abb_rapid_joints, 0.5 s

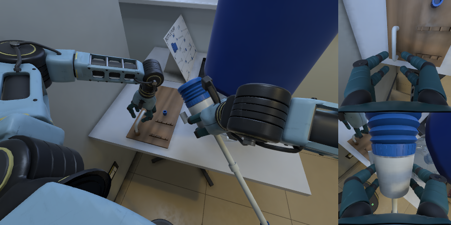R joints 102 14 -90 117 -114 71 -45, 408 117 979, 48 40 -78, 83 -49 26, 63, tips 19 -41 131, 19 39 131, -19 38 131, -19 -40 131. L joints 110 71 -125 113 -98 89 -31, 397 389 825, -12 28 -95, 29 -91 -31, 24, tips 19 20 131, 19 -20 131, -19 -20 131, -19 20 131. Torso joints 612. Base. Head 35 48. Camera 118 47 1311, 55 38 -74, 57 -82 0
T_ROB_R: MoveAbsJ [102.2,14.3,-89.6,116.6,-113.8,71.3,-45.2], vmax, fine, tool0;
T_ROB_R: g_MoveTo 63.3;
T_ROB_R: Set_thumb [19.2,-40.6,130.9];
T_ROB_R: Set_index [18.6,38.9,130.6];
T_ROB_R: Set_middle [-18.6,37.8,130.6];
T_ROB_R: Set_ring [-18.6,-39.7,130.9];
T_ROB_L: MoveAbsJ [110.4,71.3,-124.9,112.8,-98.2,89.3,-31.0], vmax, fine, tool0;
T_ROB_L: g_MoveTo 24.4;
T_ROB_L: Set_thumb [18.6,20.4,130.7];
T_ROB_L: Set_index [18.6,-20.1,131.0];
T_ROB_L: Set_middle [-18.6,-20.1,131.1];
T_ROB_L: Set_ring [-18.6,20.5,131.2];
Set_torso [612.2];
Set_base [0.0,0.0,0.0];
Set_head [35.0,47.9];

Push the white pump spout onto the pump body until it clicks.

T_ROB_R: MoveAbsJ [102.1,14.3,-89.6,116.7,-113.9,71.3,-45.1], vmax, fine, tool0;
T_ROB_R: g_MoveTo 48.3;
T_ROB_R: Set_thumb [19.1,-4.5,122.0];
T_ROB_R: Set_index [17.6,-13.0,107.7];
T_ROB_R: Set_middle [-19.6,-13.8,106.2];
T_ROB_R: Set_ring [-19.6,13.5,107.9];
T_ROB_L: MoveAbsJ [101.1,72.7,-123.0,110.8,-103.6,83.4,-31.0], vmax, fine, tool0;
T_ROB_L: g_MoveTo 24.7;
T_ROB_L: Set_thumb [18.6,20.6,130.7];
T_ROB_L: Set_index [18.6,-20.5,131.1];
T_ROB_L: Set_middle [-18.6,-20.4,131.1];
T_ROB_L: Set_ring [-18.6,20.8,131.3];
Set_torso [613.5];
